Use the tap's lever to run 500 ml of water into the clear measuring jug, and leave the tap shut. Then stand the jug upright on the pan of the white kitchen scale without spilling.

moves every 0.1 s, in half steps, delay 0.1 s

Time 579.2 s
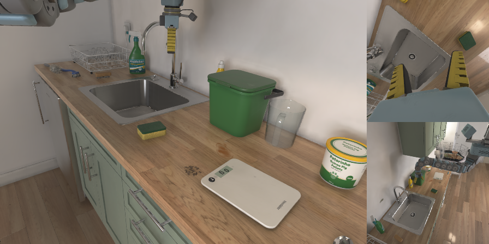C527 R489548509500600501503501400092e460481459

hold
R505504497500500493500
R513506491500498480494e458528496
R521508485501496467500
R529504482504494460500
R533508477504492458500
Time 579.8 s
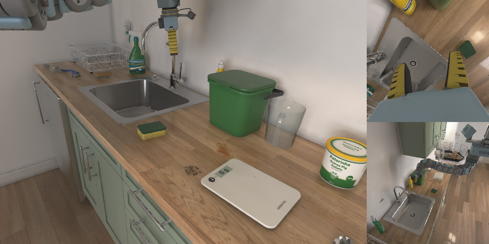C527 R493549506520598502505501400086e450492457

R529506479503494463493
R522504486503496476500
R517502493502496489500
R513500493501496492500e460438492
R513500493503498490500e451434493
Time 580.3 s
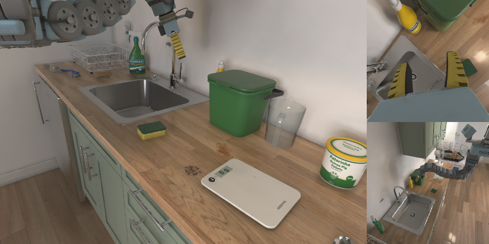C527 R500549502538592506509503400080e445502452

R505508489501496492500
R507510485501496492500
R517500490503498490500e502532482
R513504491501498492500e510548480
R516500491503498490500e516550478
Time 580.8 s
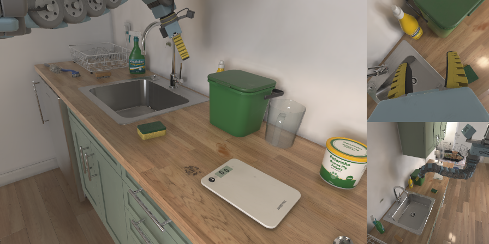C527 R503550500545589509512504401080e441502447

R515496494504498492500e528548477
R515496494504498492500e538550478
R511506492503496493500e545552473
R509510491501496494500e539542475
R514506492501496494500e534530478
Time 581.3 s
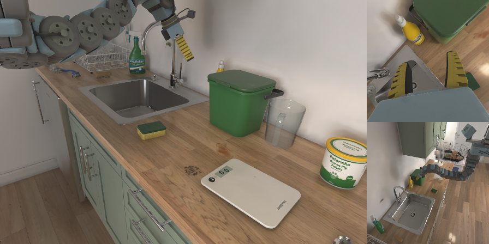C527 R506551498552585513516506401080e451516441

R516504491503496493493e537528476
R527502483504496492500e560534460
R539502472506492491500e581534445
R547504466506490491500e585530437
R546504467507492493494e578526437
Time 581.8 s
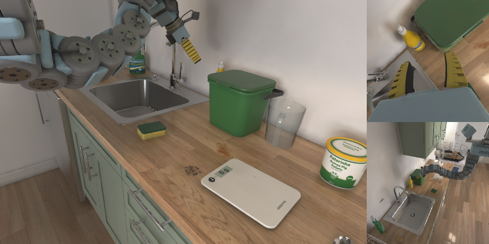C527 R514551492558579520522508403073e467524429

R554498462508492494500
R562496453508490497500
R571498444509488499493
R577494435510490500500
R579494429510492503494
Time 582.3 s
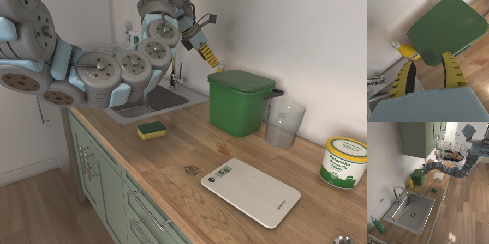C527 R530551478558575531531514406061e490527407

R587494426509492506500
R590494423509494506495
R587498423509496506500
R577502433509498506500
R576508438507500507500
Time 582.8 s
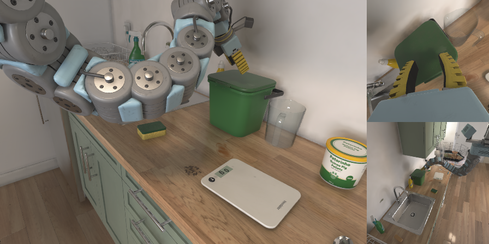C527 R553550458553575539535523409052e507527383

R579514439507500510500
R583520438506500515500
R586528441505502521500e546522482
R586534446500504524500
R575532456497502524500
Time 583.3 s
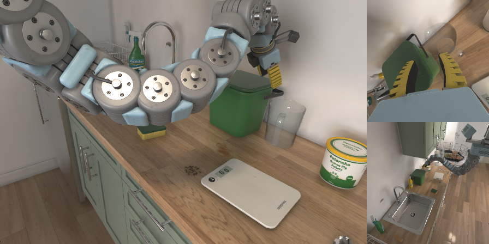C527 R576557442540582542529532410052e518531375

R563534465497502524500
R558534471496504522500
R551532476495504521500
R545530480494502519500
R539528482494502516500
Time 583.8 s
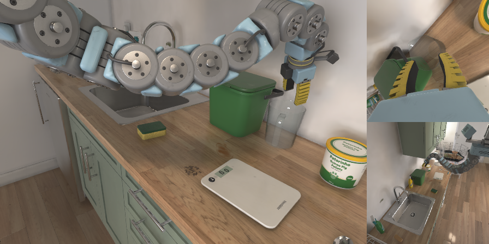C527 R592567434522589539520535409052e528524385

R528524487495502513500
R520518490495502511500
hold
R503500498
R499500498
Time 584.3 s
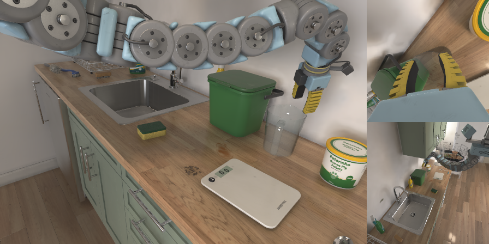C527 R596571432514592537517534408052e533518390

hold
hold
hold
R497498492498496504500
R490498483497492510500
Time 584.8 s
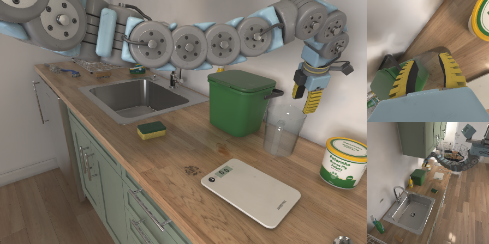C527 R596571431513592536517534408052e533518390

R485496469498488514500
R479498461496486518500e521464488
R478496462496484518500e519450496
R481494470497484517500e524446500
R486496473497490512500e517458500
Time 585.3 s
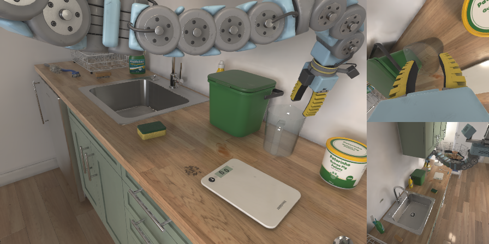C527 R591570422495594535524535409052e538508387

R491498484496494508500e512470503
R494500495
R499498498500498503500
hold
hold
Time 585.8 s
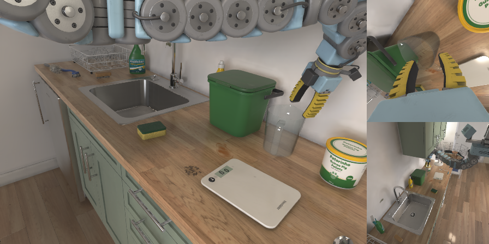C527 R590569420490594533526534410052e540504387

hold
hold
hold
R499518498e500496503
R498536497e501490504
R498550497e503506505
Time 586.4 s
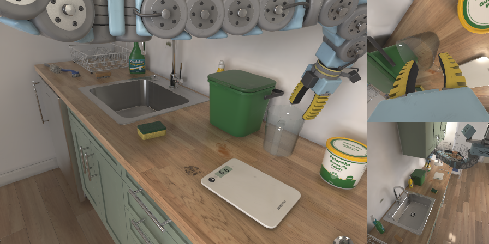C527 R589573420490594533526534410052e541503387

R499556496499500498500
R498562497
R501558502
R501550502
R500538500
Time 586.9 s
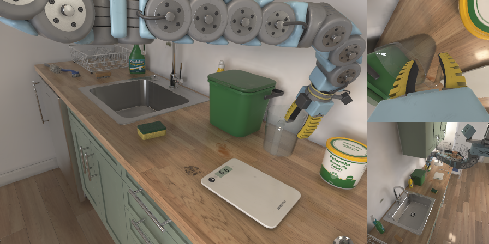C527 R589589419490594532526534410052e542511387

R500522500
hold
hold
R500500500500500500460
R500500500500500500460
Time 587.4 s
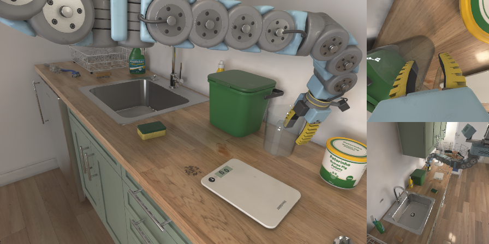C527 R589592419490594532526534410052e542513386

R499500498500500500460
R499500498500500500460
hold
hold
hold
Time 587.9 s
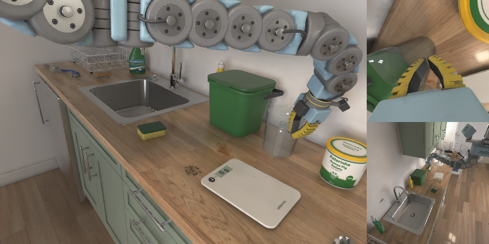C527 R589591419491594532526534410001e542513386

hold
hold
R501502502e495518493
Re493530490
Re496530491
Re497528490
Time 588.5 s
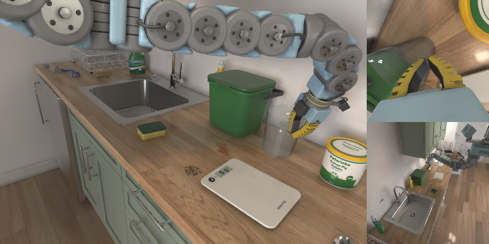C527 R589591419490594532526534409001e541518385

hold
Re498524487
hold
R500502500e500524486
Re500522486
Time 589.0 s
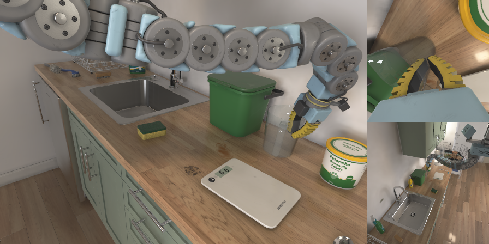C527 R589591419490594532526534409001e541523383

hold
R497494500e501514487
R494480495e494514482
R487462489503502500500e489508478
R476446487503504500500e481500477
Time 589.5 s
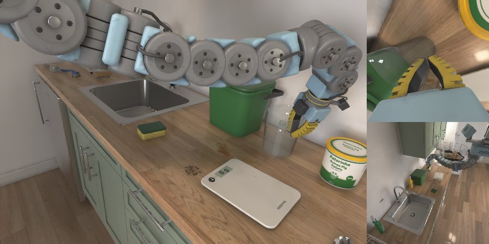C527 R588588419491594532526534409001e539528379

R464452477501508502500
R454468474501514502500
R446488470501516502500e461530435
R440490467501518502500e458524424
R436488462501520502500
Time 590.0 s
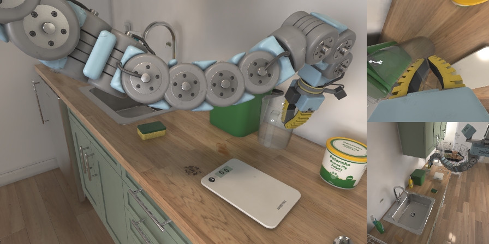C527 R576580412496594534516534407001e529534363

R428490458502522503500
R423492457502524503500
R420490454502526503500
R423492457502524503500
R433492462502520503500
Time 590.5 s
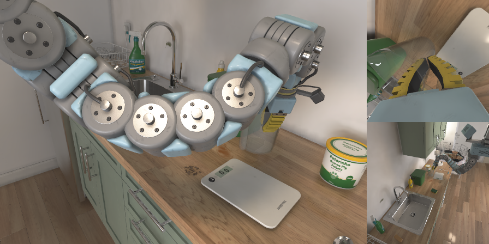C527 R556577400504594533494534406001e517538337

R451492473502516503500
R470494482502510503500
R484498492
R496498498501502502500
hold
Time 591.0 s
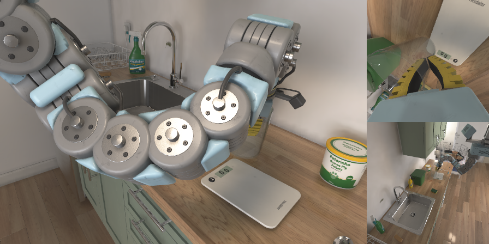C527 R545577395506594534484534407001e513538329

hold
hold
B500501500
B500506500
B500513500
B500520500
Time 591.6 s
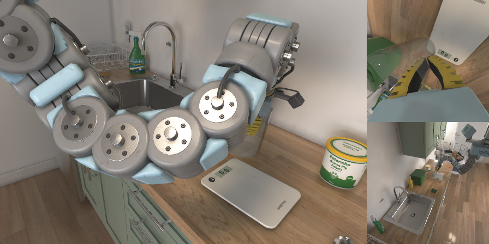C527 R544576397506594534483534407001e512538331

B500526500
B500532500
B500538500
B500543500
B499548500
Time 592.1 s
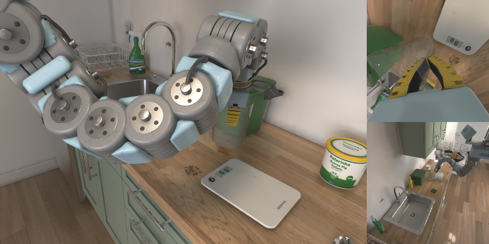C527 R533576411506594534483534407001e500538346

B499553500
B500558500
B500561500
B500564500
B500567500
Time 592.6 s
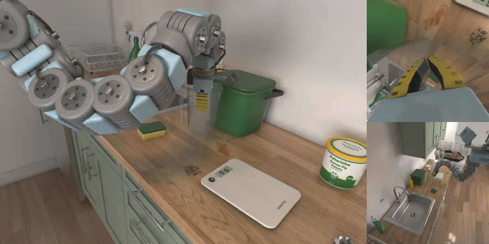C527 R513577437506594534483534407001e480538371

B499569500
B499570500
B500571500
B500572500
B500571500
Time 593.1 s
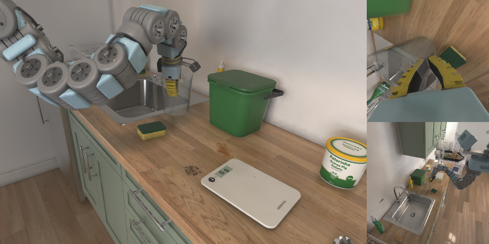C527 R488577468506594534483534407001e456538402

B500570500
B499569500
B499567500
B500564500
B500560500
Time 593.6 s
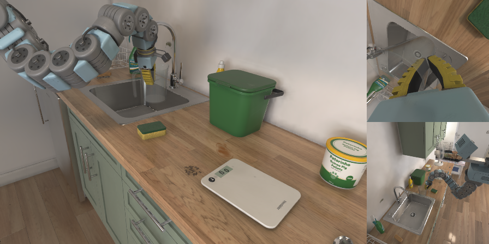C527 R465577497506594534483534407001e432538432

B500556500
B500552500
B500548500
B500543499
B500537500
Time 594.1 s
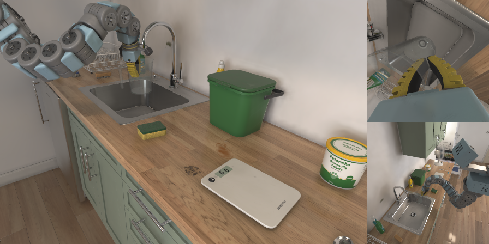C527 R448576519506594534483534407001e415538454

B500531500
B499524500
B499518500
B501512500
hold
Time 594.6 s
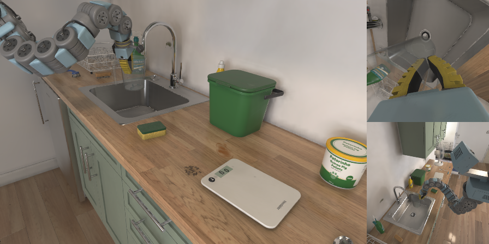C527 R440577529506594534483534408001e408538464

hold
hold
hold
hold
R503508510
R505522524
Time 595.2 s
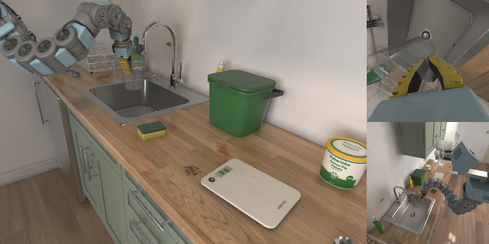C527 R440577529506594534483534407001e408539464

R506538543
R510552555
R516570557
R523582553
R528590542
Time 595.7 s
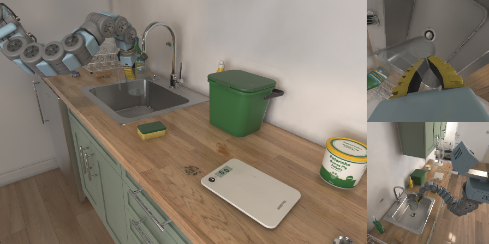C527 R443592542505594534483534407001e407549478

R528594529
R527598520
R522600516
R514594510
R507582503
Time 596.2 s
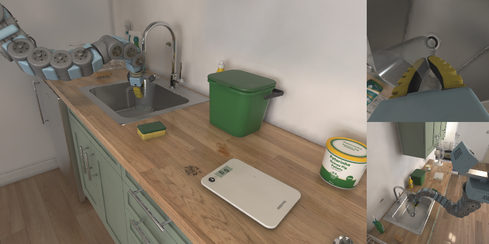C527 R450619549505594534483534407001e404563489

R501562502
R500540500
R502518499
hold
hold
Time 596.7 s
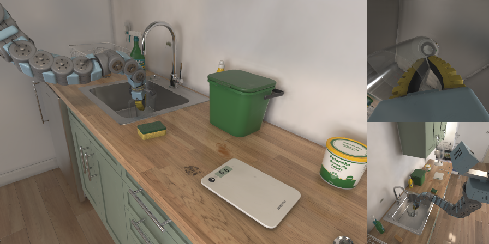C527 R450631549506594534483534408001e402568491

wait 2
R500504503
R501508502
R500510500
R499510498
R499510498
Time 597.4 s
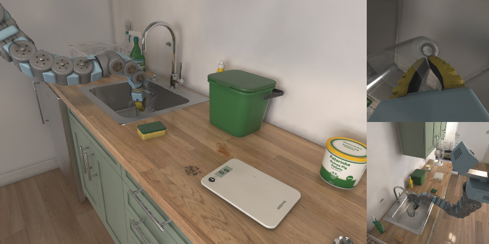C527 R450633549506594534483534408001e402569492

R500510500
R500512500
R499500498
hold
hold
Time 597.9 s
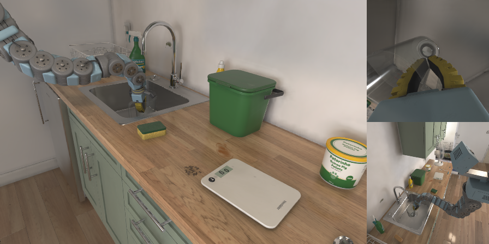C527 R450634549506594534483534408001e402569492

hold
hold
hold
R500500500500500500540
R501500502500500500540
R502500503500500500540
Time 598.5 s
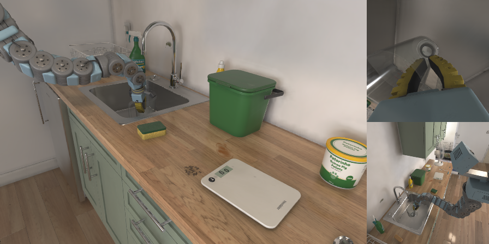C527 R450634550506594534483534407026e402569492

R502498503500500500525
R500488503
R500474500
R500452500
R501428502
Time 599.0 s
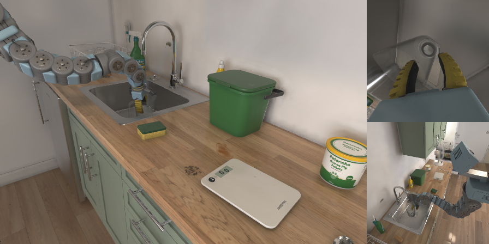C527 R450628550506594533483534407051e403566491

R507408503
R515402497
R532400497
R545408490
R556412489
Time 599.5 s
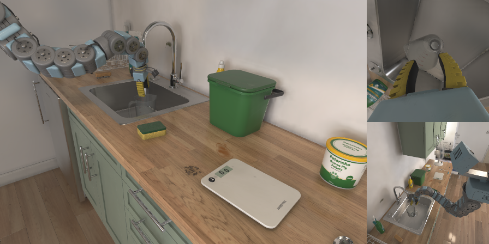C527 R456602549507594534483534408051e410553490

R561414488
R564416496503502500500
R564420503506506498497
R567428518509512496500
R572434535515518494497e523450543
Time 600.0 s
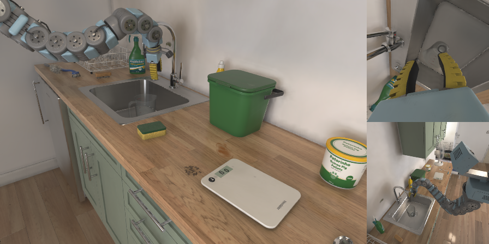C527 R474580549509592538479539410049e421536497

R570444546521524492500e512462538
R566454554520526490500e506476540
R564466565517524490500e510482555
R559472576517520493500e512476568
R553484578513512493500
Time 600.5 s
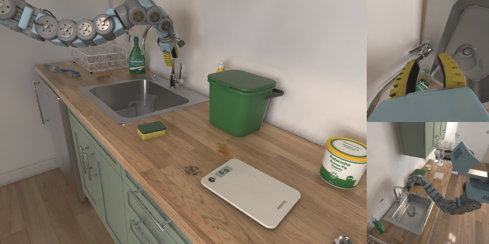C527 R492568565522583550465555424048e426527512

R541498574504506495500
R526502557
R516502536
R508506514
hold
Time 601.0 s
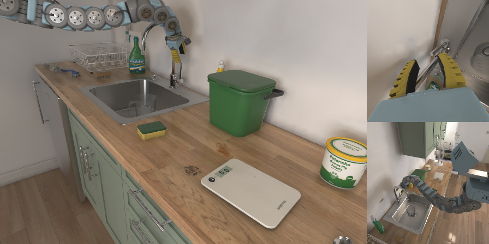C527 R498568578524582551464557426048e429519526

hold
hold
hold
R501514502500500500492
R501530502502500499480
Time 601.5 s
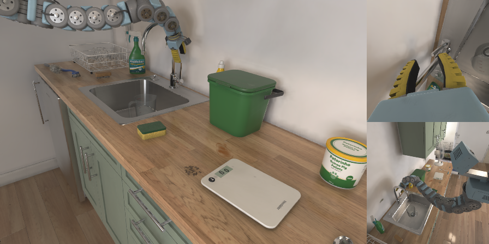C527 R499570578525582551464557426048e429520526

R503540500
R503542500500502500481
R502534503
R501528502500500500500
R502518499
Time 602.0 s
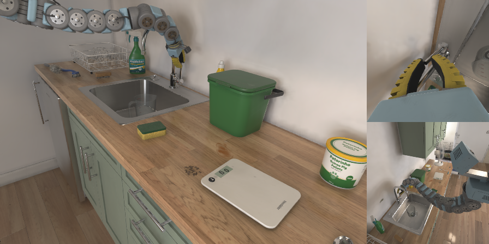C527 R499579579525582552464558427019e429525526

hold
R491504491
R481504484
R470510475
R463516470
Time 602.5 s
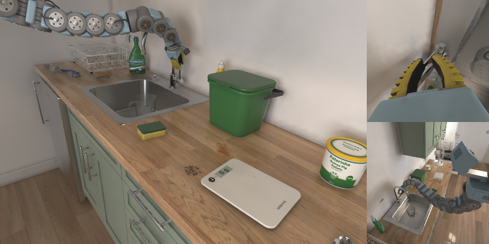C527 R496580576526582552464558427019e426530522

R458524466
R459530470
R465532476
R474524484
R483520490
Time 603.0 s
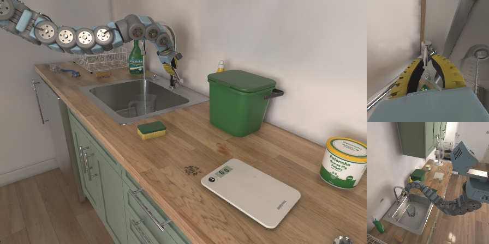C527 R488586570526582552464558427019e420541511

hold
hold
hold
hold
hold
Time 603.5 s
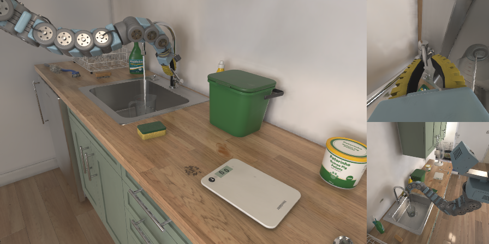C527 R488586569526581552464558427019e420542510

hold
hold
hold
hold
hold
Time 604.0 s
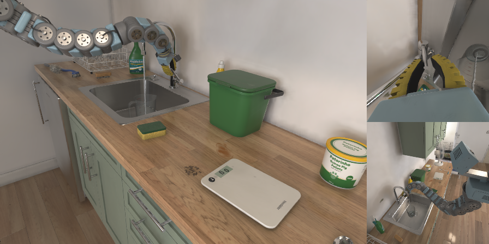C527 R488586569526581552464558427019e420542510

hold
hold
hold
hold
hold
